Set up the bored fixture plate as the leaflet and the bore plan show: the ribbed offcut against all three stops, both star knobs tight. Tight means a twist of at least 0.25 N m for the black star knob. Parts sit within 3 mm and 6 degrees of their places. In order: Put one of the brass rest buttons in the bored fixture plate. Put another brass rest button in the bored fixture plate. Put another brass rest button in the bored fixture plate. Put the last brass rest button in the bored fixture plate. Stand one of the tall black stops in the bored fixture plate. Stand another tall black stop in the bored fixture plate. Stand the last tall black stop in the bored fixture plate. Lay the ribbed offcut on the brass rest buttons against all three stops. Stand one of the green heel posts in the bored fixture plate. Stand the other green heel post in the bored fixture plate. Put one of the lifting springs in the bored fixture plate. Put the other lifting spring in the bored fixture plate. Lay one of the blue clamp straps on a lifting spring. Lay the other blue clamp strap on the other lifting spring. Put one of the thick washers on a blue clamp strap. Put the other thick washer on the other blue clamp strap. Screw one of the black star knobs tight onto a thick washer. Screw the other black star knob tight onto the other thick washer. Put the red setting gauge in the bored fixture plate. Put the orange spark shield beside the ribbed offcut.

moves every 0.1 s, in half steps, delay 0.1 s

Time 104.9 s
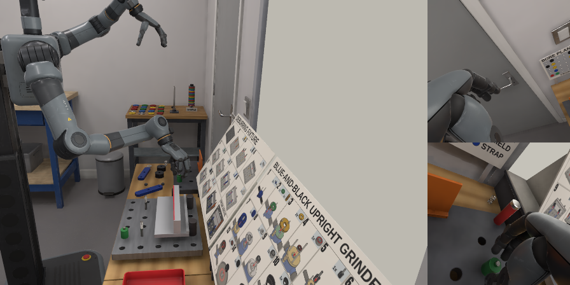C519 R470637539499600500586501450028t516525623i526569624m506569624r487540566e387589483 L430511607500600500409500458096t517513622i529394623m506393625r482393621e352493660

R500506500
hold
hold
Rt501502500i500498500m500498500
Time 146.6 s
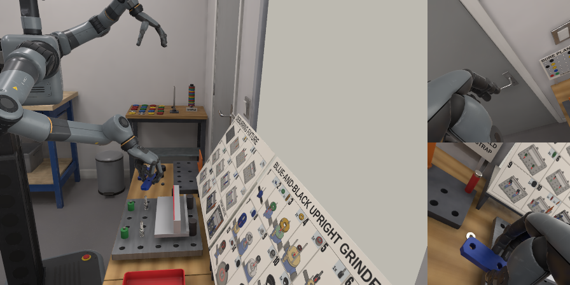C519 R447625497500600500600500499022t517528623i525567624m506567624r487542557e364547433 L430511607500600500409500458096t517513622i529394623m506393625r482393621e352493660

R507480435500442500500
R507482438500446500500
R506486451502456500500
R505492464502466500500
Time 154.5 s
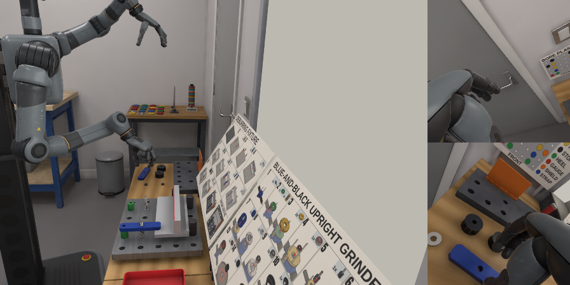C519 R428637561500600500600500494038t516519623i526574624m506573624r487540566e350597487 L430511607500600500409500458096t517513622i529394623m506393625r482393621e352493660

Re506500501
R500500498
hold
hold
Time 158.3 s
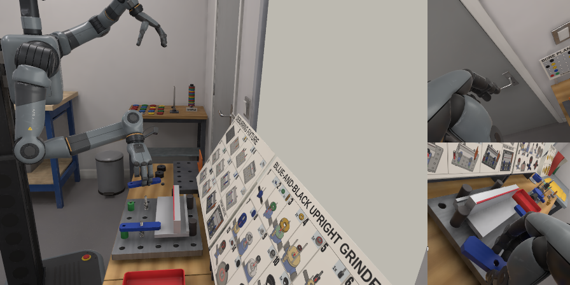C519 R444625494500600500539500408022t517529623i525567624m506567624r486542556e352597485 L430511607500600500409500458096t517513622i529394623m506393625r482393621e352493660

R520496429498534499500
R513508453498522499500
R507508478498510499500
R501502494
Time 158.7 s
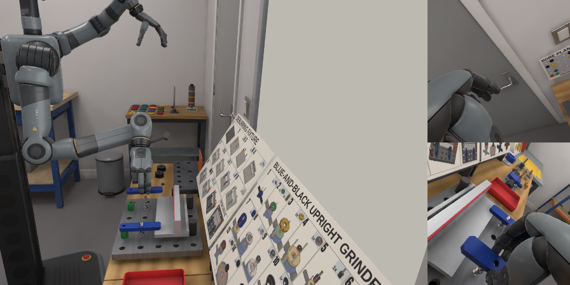C519 R449624478500600500515500401022t517529623i525567624m506567624r486542556e358597486 L430511607500600500409500458096t517513622i529394623m506393625r482393621e352493660

R498498500500500500500
R498498500500500500500
R500498500
R500500502498498500500
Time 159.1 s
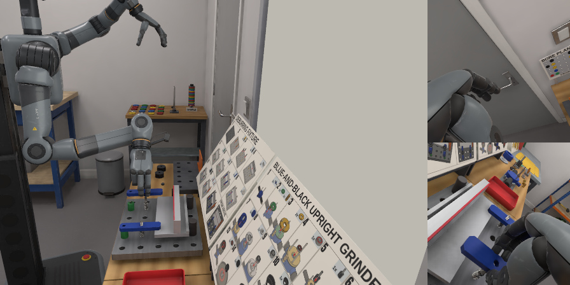C519 R449624477500600500513500401022t517529623i525567624m506567624r486542556e358597486 L430511607500600500409500458096t517513622i529394623m506393625r482393621e352493660

hold
R499500502499496502500
R498500500
R498502500500496500500
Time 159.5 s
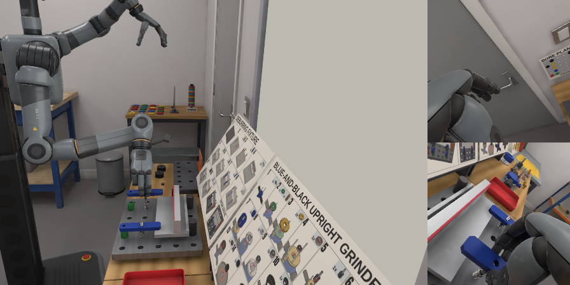C519 R449625477499600499515499401022t517529623i525567624m506567624r486542556e358597485 L430511607500600500409500458096t517513622i529394623m506393625r482393621e352493660

R498502500
R498506500500498500500
R500508500
R500510500
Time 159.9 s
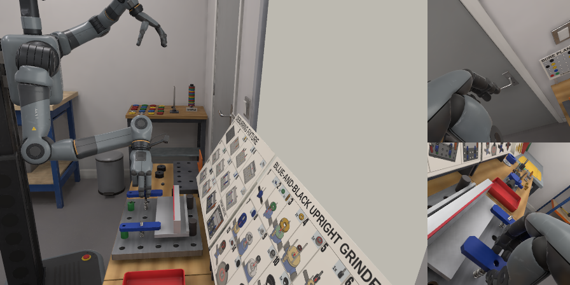C519 R449626477499600499517499401022t517529623i525567624m506567624r486542556e357597485 L430511607500600500409500458096t517513622i529394623m506393625r482393621e352493660

R498508500
R498510500
R500510500
R500510500
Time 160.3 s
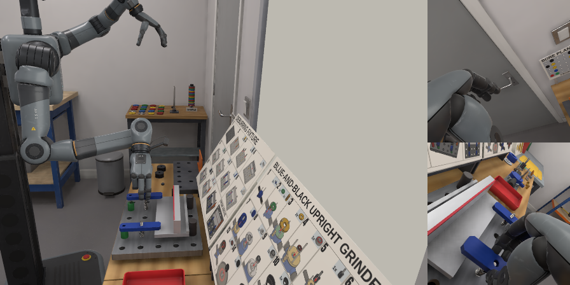C519 R448629477499600499517499401022t517529623i525567624m506567624r486542556e357597485 L430511607500600500409500458096t517513622i529394623m506393625r482393621e352493660

R500508500
R500508500
R498508500
R498510500
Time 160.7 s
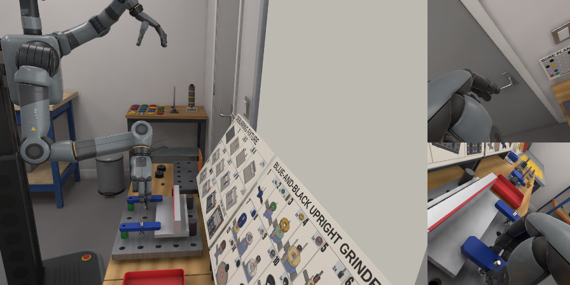C519 R449631477499600499517499401022t517529623i525567624m506567624r486542556e357597486 L430511607500600500409500458096t517513622i529394623m506393625r482393621e352493660

R500510500
hold
hold
hold
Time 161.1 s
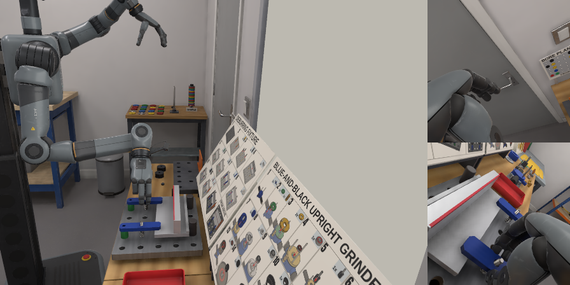C519 R448633477499600499517499401022t517529623i525567624m506567624r486542556e356597486 L430510607500600500409500458096t517513622i529394623m506393625r482393621e352493660

R500502500t502524492i499487497m500488495
Rt501508498i500496499m500496499
R500500500t500499500i500501500m500501500
R500496500t500499500i500501500m500501500
R500486500t500499500i500502500m500502500
R500474500t500498500i500502500m500502500
R500470502t500493500i501506500m500505500r500499502
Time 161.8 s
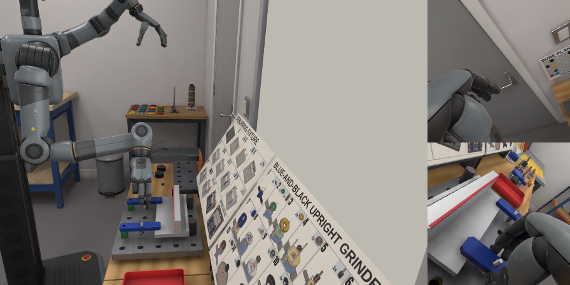C519 R449632477499600499517499401026t517526623i526569624m506569624r486542556e356597486 L430511607500600500409500458096t517513622i529394623m506393625r482393621e352493660

R498472500i500504500r500499505
R500484500i500502500r500499505
Rr500499506e504498493
R500500500r500499505
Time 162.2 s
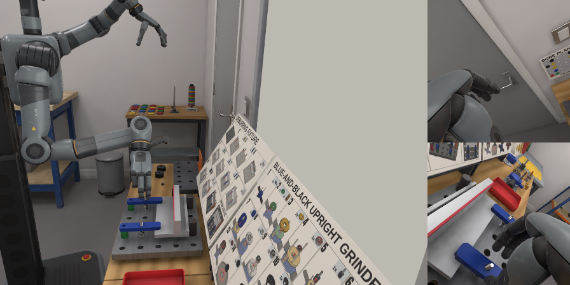C519 R449626478499600499517499401037t517520623i526574624m506574624r487541561e357597485 L430510607500600500409500458096t517513622i529394623m506393625r482393621e352493660

Rr500499505
Ri500501500r500500503
Rt500497501i500505501m500496498
Rt500487502i501515502m500483488
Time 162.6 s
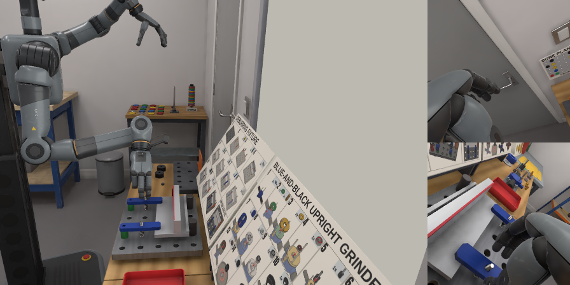C519 R448626477499600499517499401038t517519623i526574624m506574624r487540566e357597485 L430511607500600500409500458096t517513622i529394623m506393625r482393621e352493660

Rt500477501i502521501m500472468
Rt500473498i502525498m500476459
Rt501480497i502518497m500488465
hold
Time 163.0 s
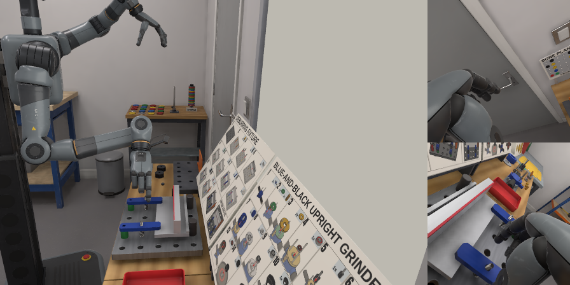C519 R448626478499600499517499401056t516498624i528596626m506546594r487540567e357597485 L430511607500600500409500458096t517513622i529394623m506393625r482393621e352493660

Rt500495499m500500493
hold
Rm500500499
R500496500500498500500t500503501i499492502
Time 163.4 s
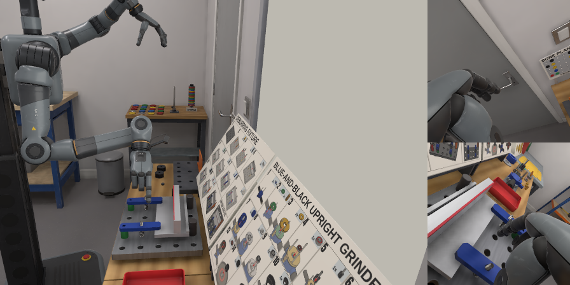C519 R448626478499600499517499401071t517487622i529605624m506544576r487540567e357597485 L430511607500600500409500458096t517513622i529394623m506393625r482393621e352493660

R502486510500490500500t500508502i499487502
R506476523500478500500t500513502i499484499
R508480539500464500500t500511501i499489496
R510490551500454500500t500510497i499490489
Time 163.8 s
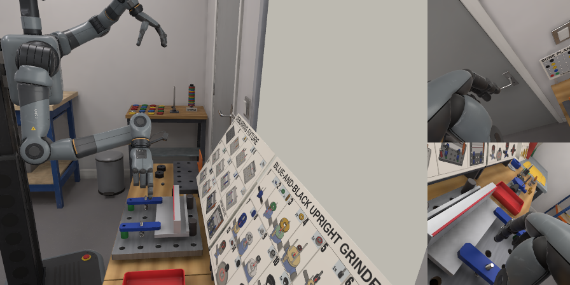C519 R449624480499600499525499403057t517494624i528592625m506544575r487540567e357596484 L430511607500600500409500458096t517513622i529394623m506393625r482393621e352493660

R515500554500446502500t500510492i499489486
R517504553500442502500t500511486i499489488e491488465
R519506551502442500500t500511486i499490494e492486461
R518508549502442500500t500510491i500497499
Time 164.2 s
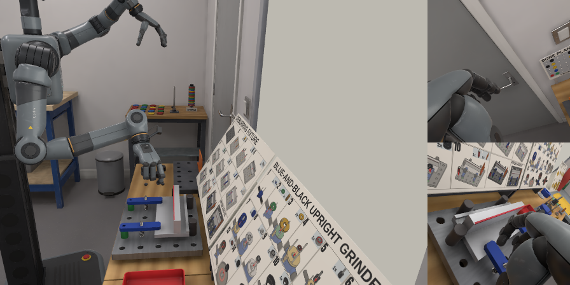C519 R452623491499600498560499420035t517509617i527577611m506544575r487540567e355595479 L430510607500600500409500458096t517513622i529394623m506393625r482393621e352493660

R520512547502440500500t500510496i500495500
R522518540502440501500t500503500i499495499m500500499r500500499
R523526535502442501500t500501500i500498500m500500499r500500501
R527530533502442500500t500502500i500499500m500499500r500500501
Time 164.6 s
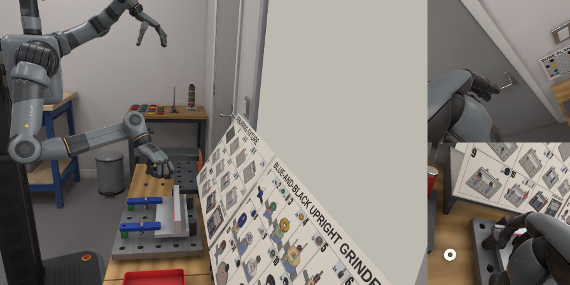C519 R457625501500600498588500453020t517520608i526570609m506544575r487540566e355592471 L430511607500600500409500458096t517513622i529394623m506393625r482393621e352493660

R528534528502442500500t500501499i500498500r500500501
R528538522502442500500t501508497i500491496m500500498r500500497e526472456
R529540516502444501500t500501500i500501500m500501500r500500499
R528542512502450501500t500501500i500503501
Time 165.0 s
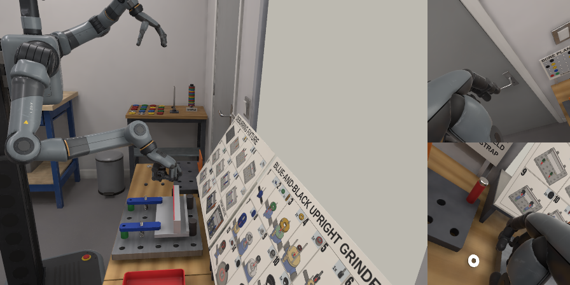C519 R463634508500600498600500500014t518524607i526564607m506544574r487540566e361585461 L430510607500600500409500458096t517513622i529394623m506393625r482393621e352493660

R522544507504464499500m500500501
R513542503502476500500r500500501
R506524501502488500500
R502508500
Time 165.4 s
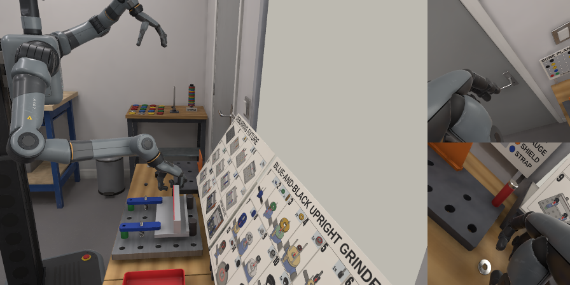C519 R467642509500600499597500524017t518523607i526569609m506544575r487540566e365583458 L430511607500600500409500458096t517513622i529394623m506393625r482393621e352493660

hold
hold
R500518500
R502536500
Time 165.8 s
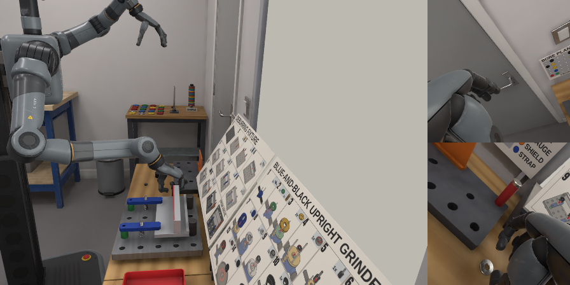C519 R467643510500600500597500525017t518523607i526569609m506544575r487540567e366583458 L430510607500600500409500458096t517513622i529394623m506393625r482393621e352493660

R502538500
R500532500
R498520500
hold
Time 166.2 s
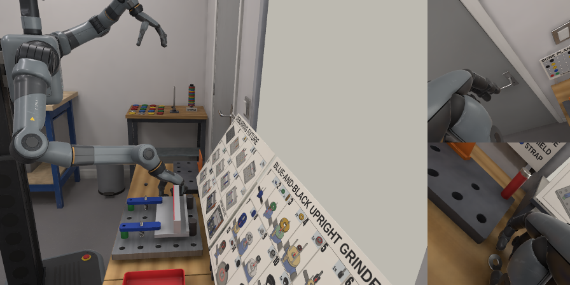C519 R467651510500600500597500525017t518523607i526569609m506544575r487540567e366585461 L430511607500600500409500458096t517513622i529394623m506393625r482393621e352493660

R498502500
hold
Rt500502500i500498500
Rt500505500i500496500
Ri500496500
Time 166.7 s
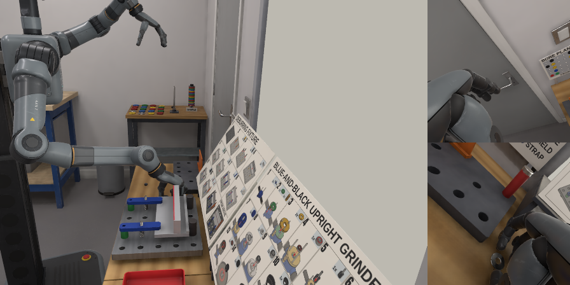C519 R467651510500600500597500525016t518524607i526569608m506544575r487540567e366585461 L430511607500600500409500458096t517513622i529394623m506393625r482393621e352493660

Ri500496500
Ri500496501
Ri500496501
Rt500502500i500496500
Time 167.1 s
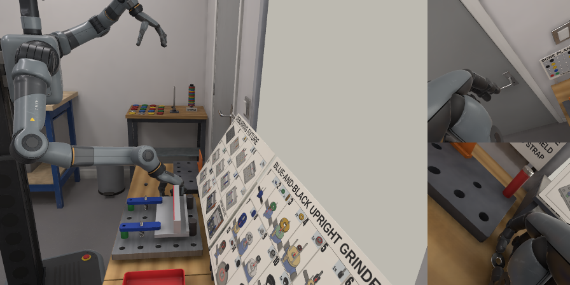C519 R467651510500600500597500525009t518528607i526564608m506544575r487540567e366585461 L430510607500600500409500458096t517513622i529394623m506393625r482393621e352493660

Rt500499500i500499500
Rt500501499i500498499m500500499r500500498
R500498500t500502499i500497498m500500497r500500497
R500486500t501504499i500496499
R500472498m500500497r500500497
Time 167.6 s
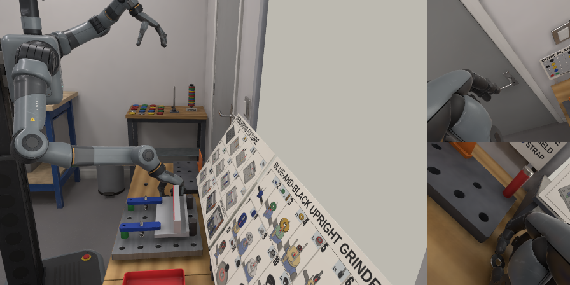C519 R467651510500600500597500525009t517528607i525562609m506544573r487540565e366585461 L430511607500600500409500458096t517513622i529394623m506393625r482393621e352493660

R500456498m500500497r500500497
R497442495t500504499m500500497
R489424480i500496498m500500497r500500497
R480416460500502500500
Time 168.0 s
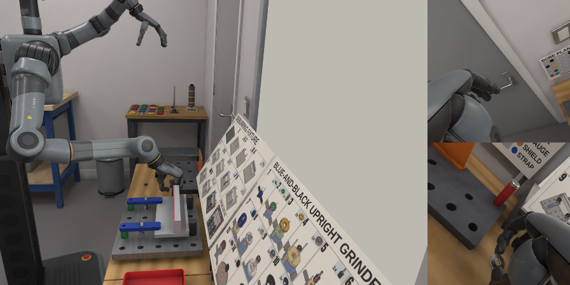C519 R466640509500600500597500525008t517528608i525562609m506544569r487540561e365583458 L430511607500600500409500458096t517513622i529394623m506393625r482393621e352493660

R468430430500504500500m500500497r500501498
R460454405500504500500
R463474390500504500500
R471484383498506500500r500501499
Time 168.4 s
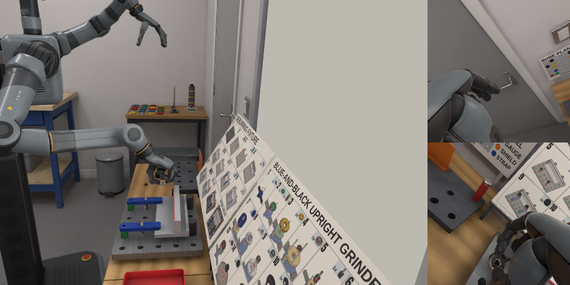C519 R459627492501600500597499523008t517528608i525562609m506544566r487541559e356574447 L430511607500600500409500458096t517513622i529394623m506393625r482393621e352493660

R481492381498506500500
R487498380500506502500
R491502379500508502500
R495502380500508500500
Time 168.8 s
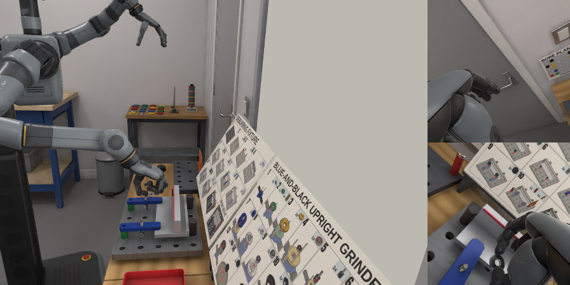C519 R455626466500600500598500518008t517528608i525562609m506544566r487542558e346562440 L430511607500600500409500458096t517513622i529394623m506393625r482393621e352493660

R497500387498506499500
R498500400498506500500
R501512428
R501522454
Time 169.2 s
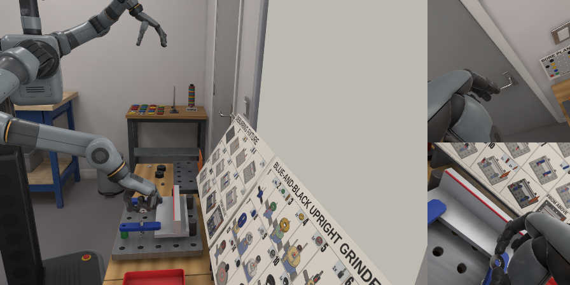C519 R454627443500600500599500513008t517528608i525562609m506544566r487542558e344554435 L430510607500600500409500458096t517513622i529394623m506393625r482393621e352493660

R499516480500502498500
R499506494
hold
hold
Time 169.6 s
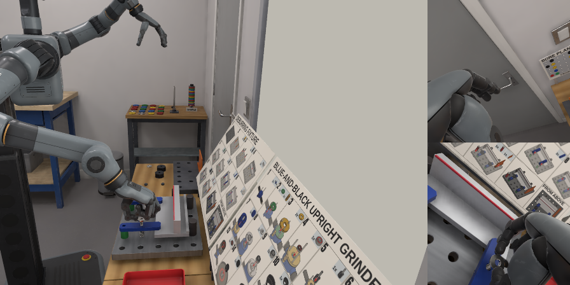C519 R454630439501600500599499513008t517528608i525562609m506544566r487542558e345553435 L430511607500600500409500458096t517513622i529394623m506393625r482393621e352493660

hold
hold
R502500501
hold
hold
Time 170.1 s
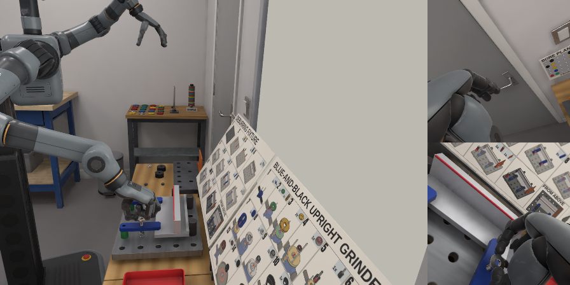C519 R454630439501600500599499513008t517528608i525562609m506544566r487542558e345554435 L430511607500600500409500458096t517513622i529394623m506393625r482393621e352493660

hold
R499500502500500502500
hold
R500502500502500501500
R500504500
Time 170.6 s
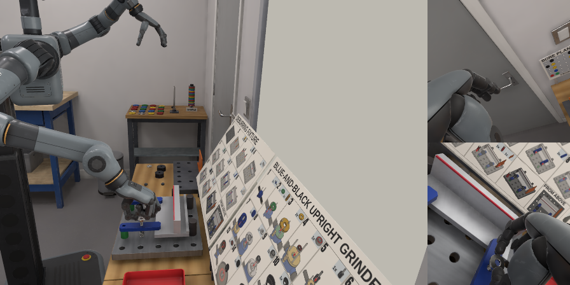C519 R454630440500600500599500513008t517528608i525562609m506544566r487542558e345553435 L430511607500600500409500458096t517513622i529394623m506393625r482393621e352493660

R498506500502500501500
R498510500
R500510500t502504498m500501499
R500510500
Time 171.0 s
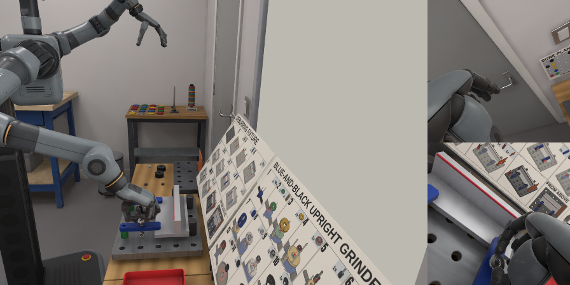C519 R454632440499600502599501513008t517528608i525562609m506544566r487542558e346553435 L430511607500600500409500458096t517513622i529394623m506393625r482393621e352493660

R500510500
R500512502
R499508502
hold
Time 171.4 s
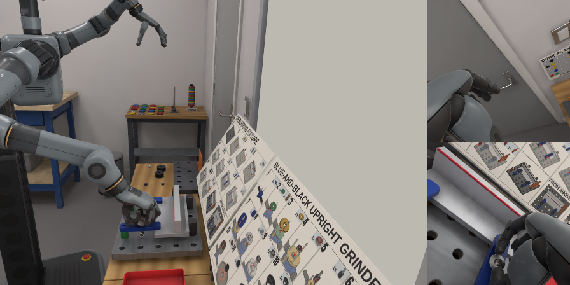C519 R454634440499600502599501513009t517528608i525562609m506545565r487542558e346555436 L430510607500600500409500458096t517513622i529394623m506393625r482393621e352493660

R500500500
hold
hold
Rt501502499i500498499
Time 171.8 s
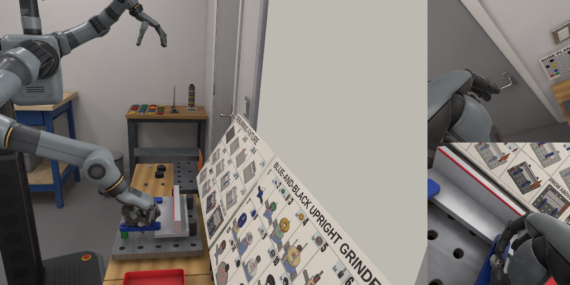C519 R454634440499600502599501513009t518528608i525562609m506545565r487542558e346555436 L430510607500600500409500458096t517513622i529394623m506393625r482393621e352493660

R500498500t499500500i500499500
Rt500499500i500501500
R500492502t500498500i500502500
R499476504t500497500i500503500
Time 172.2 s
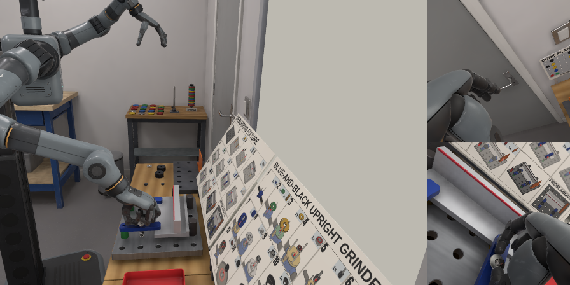C519 R454634440499600502599501513010t517528608i525562609m506545565r487542558e346555436 L430511607500600500409500458096t517513622i529394623m506393625r482393621e352493660

R496462509500498500500t500495501i501507500m500499504r500499503
R491468539500494500500t500497500m500500506r500499505
R487482573500490500500t500498500m500500506r500499506
R482496601500488500500m500500505r500499505
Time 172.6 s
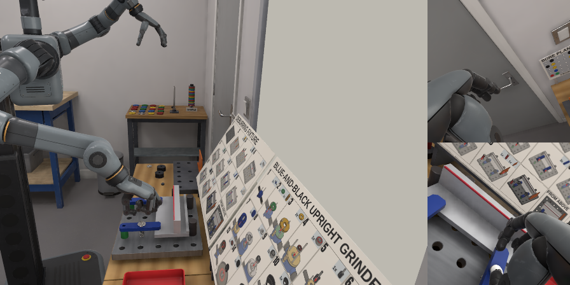C519 R453627446499600502599501516017t517523608i526569609m506544569r487541562e344552435 L430510607500600500409500458096t517513622i529394623m506393625r482393621e352493660

R479506616500486500500m500499504
R479510623500484500500r500500502
R478512621500482500500m500500502
R479512623500482500500r500500501
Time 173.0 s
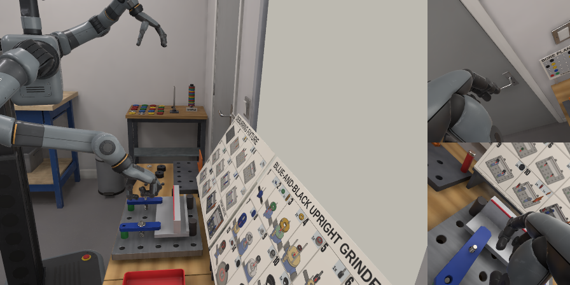C519 R449628470499600501596501526017t517523608i526570609m506544574r487540566e342558438 L430511607500600500409500458096t517513622i529394623m506393625r482393621e352493660

R478512621500484500500
R476512621500484500500
R476512621500484500500
R477512623502484500500
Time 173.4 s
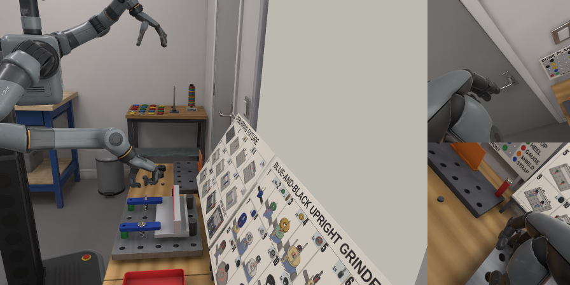C519 R444631497499600500593501538018t517523608i526570609m506544575r487540567e343568443 L430510607500600500409500458096t517513622i529394623m506393625r482393621e352493660

R478512621502484501500
R476512621500484502500
R477512623500484500500
R479512623500484500500
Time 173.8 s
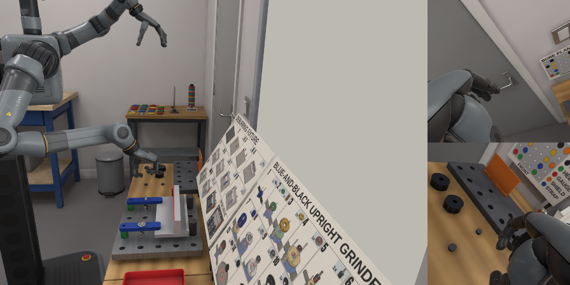C519 R439633523499600500587501549018t517523608i526570609m506544575r487540567e349578452 L430510607500600500409500458096t517513622i529394623m506393625r482393621e352493660

R478512621500484500500
R476512621502484500500
R476512621502484500500
R476512621502484500500e541532566
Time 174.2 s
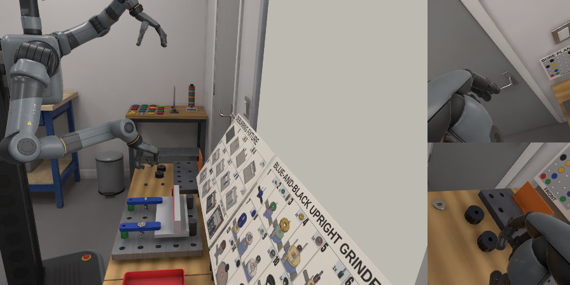C519 R435636550500600500581500559018t517523608i526570609m506544575r487540567e357588464 L430511607500600500409500458096t517513622i529394623m506393625r482393621e352493660

R478512619500484500500
R480514612500486500500
R482514601502488500500
R485520574502490500500
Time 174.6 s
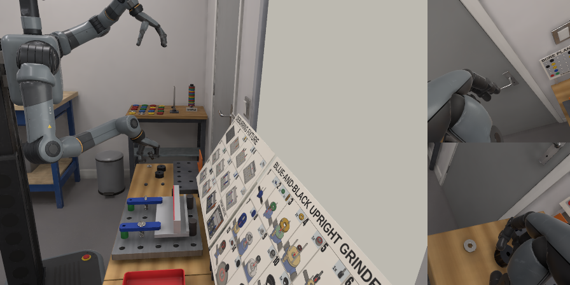C519 R430639577500600499573500568018t517523608i526570609m506544575r487540567e367595483 L430511607500600500409500458096t517513622i529394623m506393625r482393621e352493660

R491524546502492500500
R497518521
hold
hold
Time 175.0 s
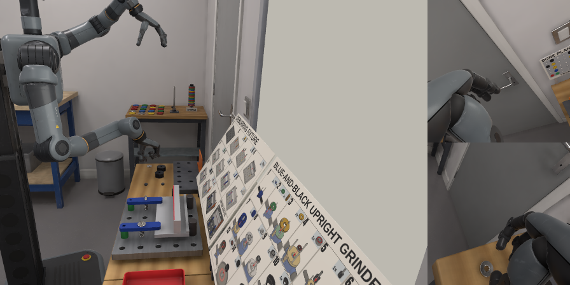C519 R429642584500600500571500571018t517523608i526570609m506544575r487540567e368596488 L430511607500600500409500458096t517513622i529394623m506393625r482393621e352493660

hold
hold
hold
R500518498
R499536496
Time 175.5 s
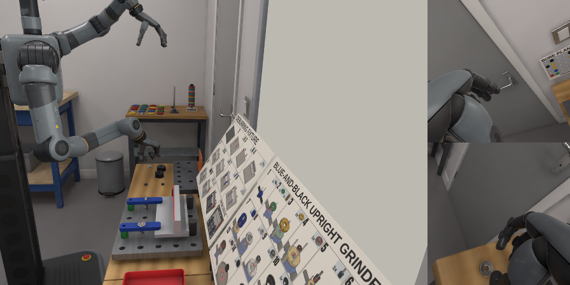C519 R429643584500600500571500571018t517523608i526570609m506544575r487540567e368596487 L430511607500600500409500458096t517513622i529394623m506393625r482393621e352493660

R499540496
R500534500
R500520500
R500506500
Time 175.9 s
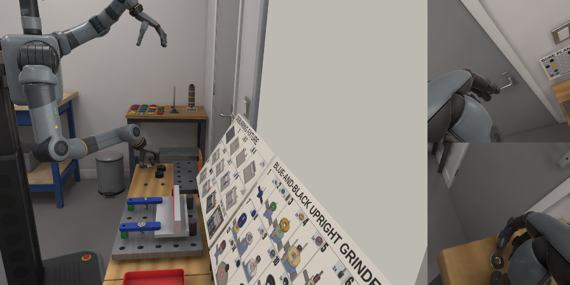C519 R429650584500600500571500571017t517523608i526569609m506544575r487540567e367597488 L430511607500600500409500458096t517513622i529394623m506393625r482393621e352493660

hold
R500502500498502500500
hold
hold
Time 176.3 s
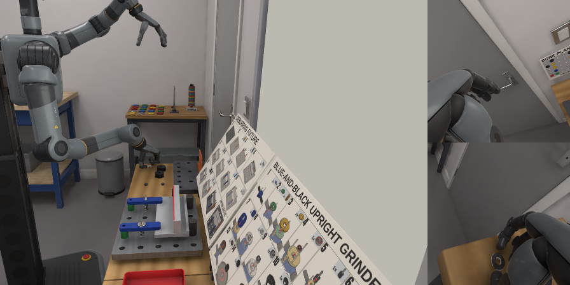C519 R429650584500600500571500570017t517523608i526569609m506544575r487540567e367597488 L430511607500600500409500458096t517513622i529394623m506393625r482393621e352493660

R500502498t500503500i500498500
Rt500505500i500495500
hold
Ri500496500
Ri500496500
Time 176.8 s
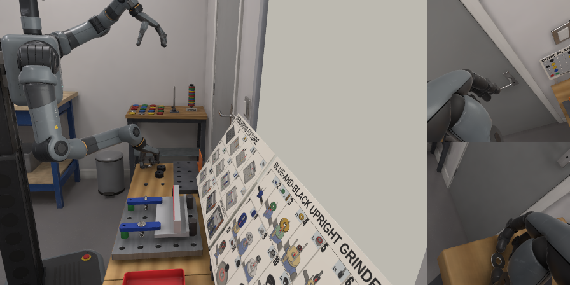C519 R429650583500600500571500570010t517528607i526564608m506544575r487540567e367597488 L430510607500600500409500458096t517513622i529394623m506393625r482393621e352493660

Rt500501500i500496500
Rt500502500i500496500
Rt500499500i500499500
Rt500502499i500498499m500500498r500500498
Rm500500497r500500497
